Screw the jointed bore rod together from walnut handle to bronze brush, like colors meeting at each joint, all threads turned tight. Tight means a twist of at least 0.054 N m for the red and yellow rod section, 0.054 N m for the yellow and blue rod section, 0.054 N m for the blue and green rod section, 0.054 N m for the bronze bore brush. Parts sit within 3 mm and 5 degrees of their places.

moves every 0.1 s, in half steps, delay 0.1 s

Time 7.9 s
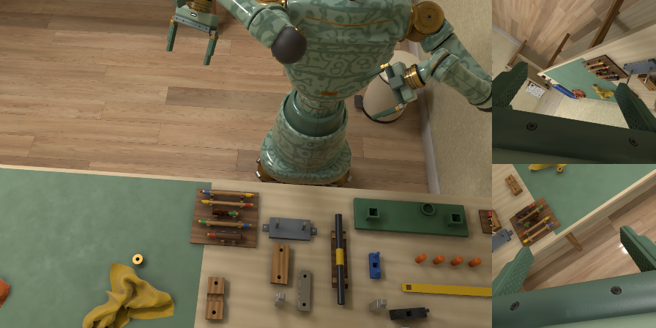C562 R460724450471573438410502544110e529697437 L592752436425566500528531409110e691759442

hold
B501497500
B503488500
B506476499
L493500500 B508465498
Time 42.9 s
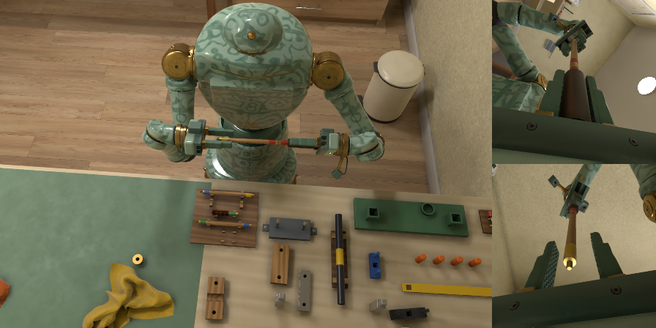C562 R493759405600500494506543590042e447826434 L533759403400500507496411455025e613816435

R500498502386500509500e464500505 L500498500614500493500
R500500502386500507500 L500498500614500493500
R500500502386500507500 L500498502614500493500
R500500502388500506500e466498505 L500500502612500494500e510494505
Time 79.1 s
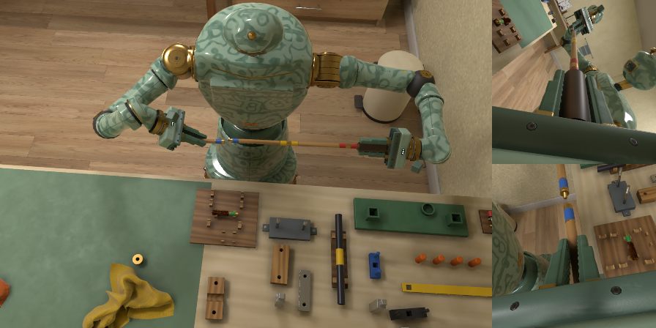C562 R472762404581558495494500400011e389786434 L583759399400501507504419559025e646773466

hold
hold
R504494502
R506490502
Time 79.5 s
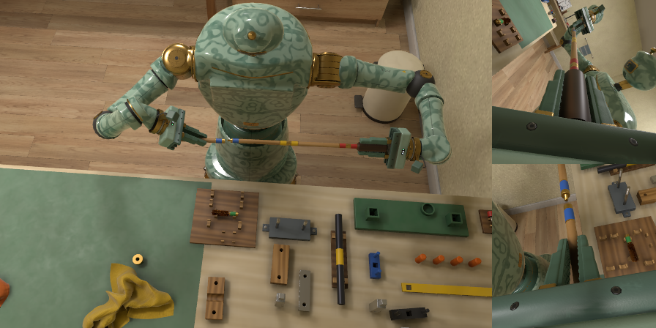C562 R472761404581558495494500400011e390785434 L583759399400501507504419559025e646773466

hold
R504498500
R504498502
R506498502
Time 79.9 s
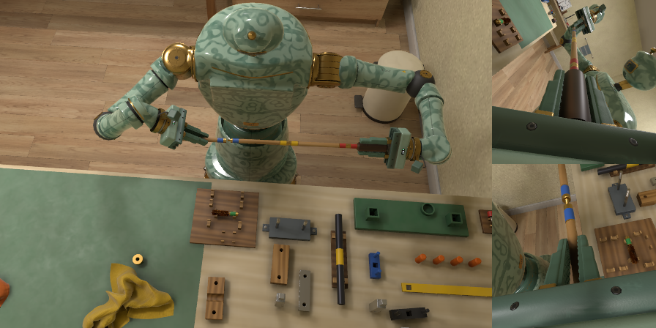C562 R474760404581558495494500400011e391784433 L583759399400501507504419559025e646773466

R508498501
R508498501
R508500501
R508500501
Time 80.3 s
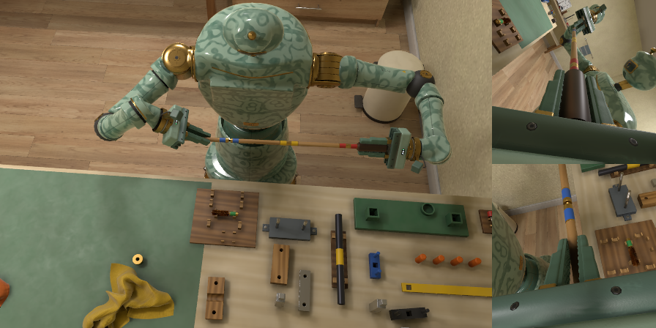C562 R475760404581558495494500400011e391784431 L583759399400501507504419559025e646773466

R506498500
L498498502492500501500
L496498502452500504500
L496498502408500507500
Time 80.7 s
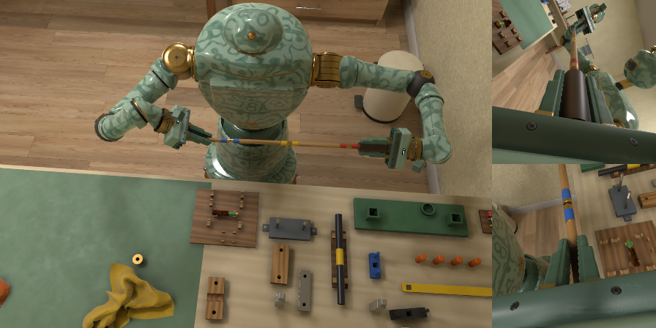C562 R476760404581558495494500400011e392784431 L584759399400501507504424565025e646773466

L496498502388500506500e500502502
R504500502 L496498502384500509500
L496498502382500509500
L496498502382500509500
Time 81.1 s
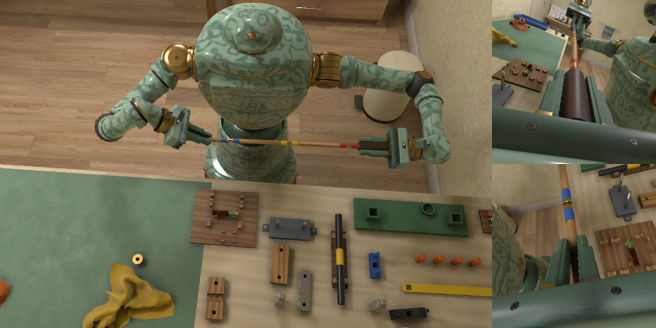C562 R476760404581558495494500400011e392784431 L584759399400501506506497600025e646774466

L496498502382502509500
L496496502382502509500
L496498502384500509500
L496498502384502509500
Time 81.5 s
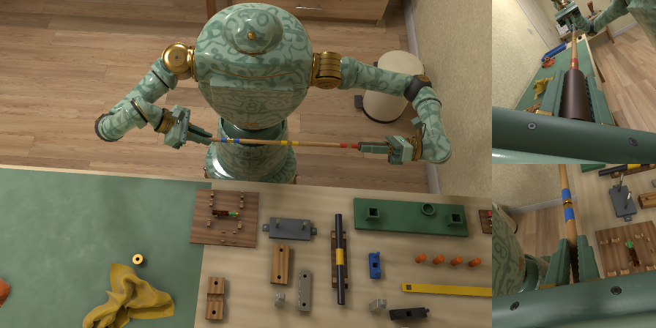C562 R476760404581558495494500400011e392784431 L584759399400501506504575566025e645777465

L496498502382502509500
L496498504382502509500
L496498504384502509500
L496498504384502509500
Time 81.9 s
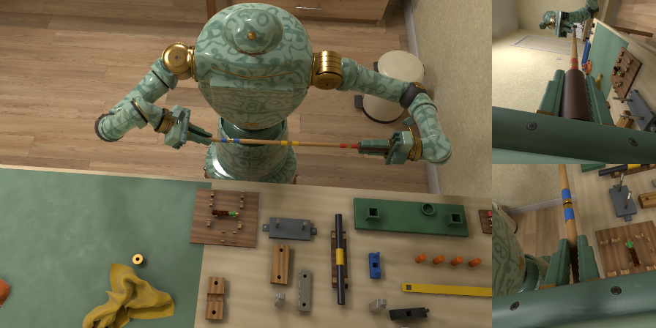C562 R476760404581558495494500400011e392784431 L584759399400500506499599484025e643785463

L496498502384502507500
L496498502382502507500
L496498504382502509500
L496498504382502507500
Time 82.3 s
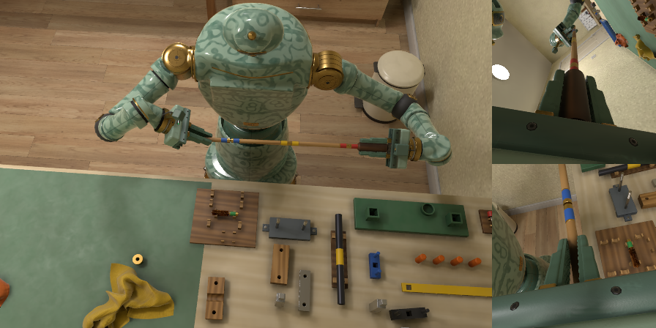C562 R476760404581558495494500400011e392784431 L584759399400500506495550414025e639794459

L496498502384502507500
L496500502384502507500
L496500502382502507500
L496500502384502507500
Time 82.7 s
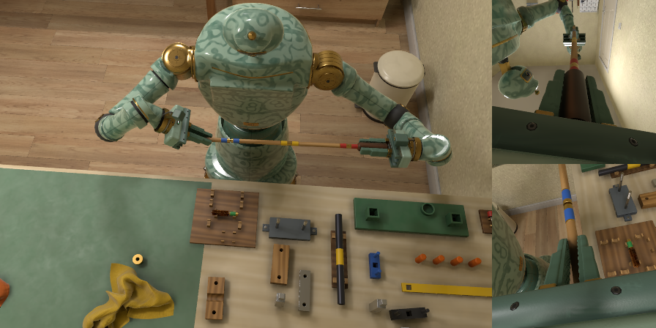C562 R476760404581558495494500400011e392784431 L584759399400500507494465406025e634802453

R498498500 L496498502384500507500
R496498500 L496498502390500506500
L498498502432500503500
R498500502 L500498500476500502500
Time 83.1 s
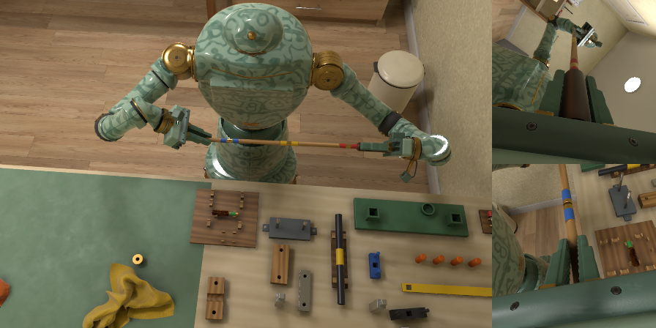C562 R476760404581558495494500400011e392784431 L583759399400500507497408461025e630807449

hold
L500500502
hold
R500498502500500500535
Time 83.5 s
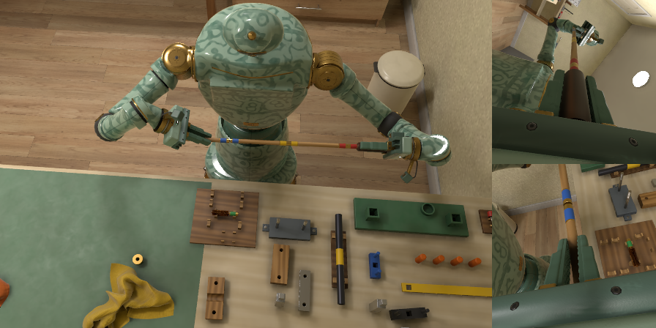C562 R476760404581558495494500400011e392784431 L583759399400500507497406465025e629807449

hold
hold
hold
R498498500 L500496500508500501500
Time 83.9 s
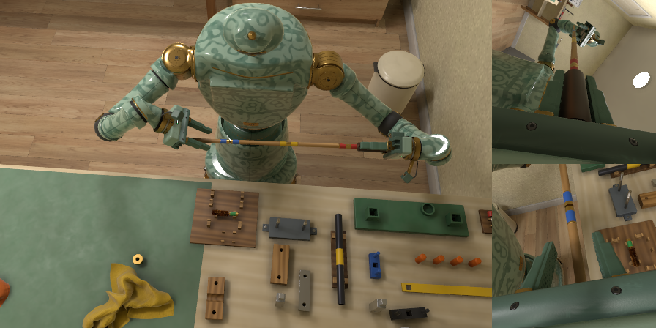C562 R476760404581558495494500400046e392784431 L583759399400501507496406465025e630807449

R486496501 L500496500550500500500
R472494504 L500498502592500497500
R460494505500498498500 L500498504610500496500e511490515
R456496505498498496500 L500498502614500495500
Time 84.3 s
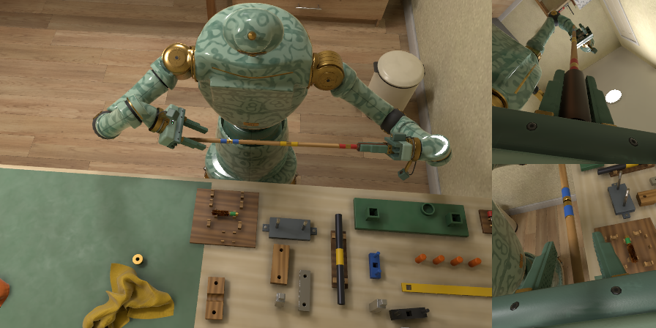C562 R471760405582558495494500400046e390784433 L583759399400501507494433426025e631805450

R456500507495498490500 L498498500616500495500
R460502507491496485500e483534541 L500498502614500495500
R465506509486494477500 L500496502614498495500
R471508508482492471500 L500498500616498493500
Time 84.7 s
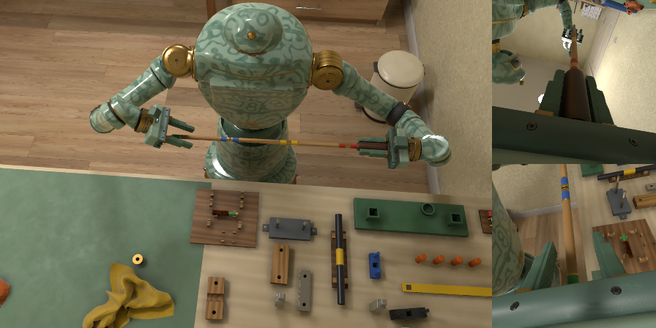C562 R462760406587549494496495400046e385788442 L583759399400500507493514401025e635800454

R477506508474490472500 L500498502614500493500
R482506505464486475500 L500498502614500495500
R490504505450484480500 L500498500614498495500
R496500502439484485500 L500498500616498495500
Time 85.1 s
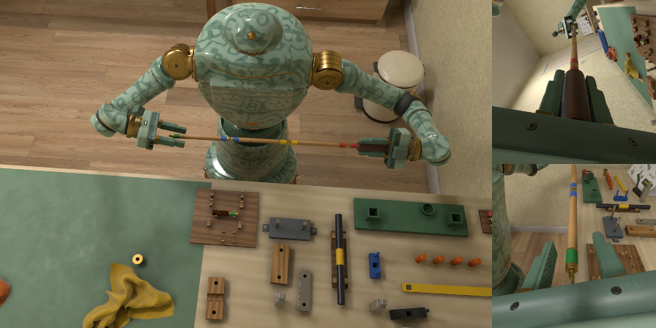C562 R457761407596529493502471404046e385800452 L583759399400500507497586448025e640792460

R498498502431484487500 L500498502616500495500
R500498502425486488500e528538502 L500498502614500495500
R502496502423488488500 L500498500614500493500
R502496502425490490500 L500498502614500495500
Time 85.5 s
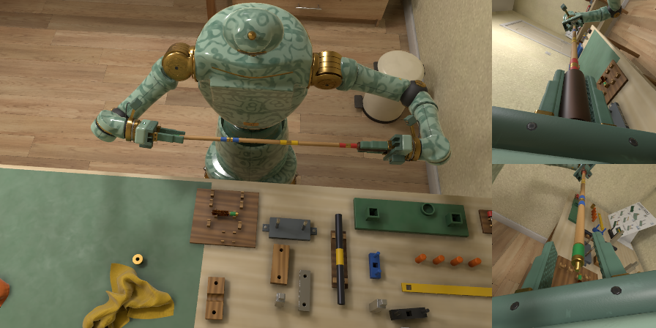C562 R457761407599514493506426433046e390809454 L583759399400500506503594533025e644783464

R500498500427494489500 L500496502616500495500
R500498500429496489500 L500496502616500495500
R500498502439496493500e528526498 L500498502616500495500
R500498502453498493500 L500498502614500495500
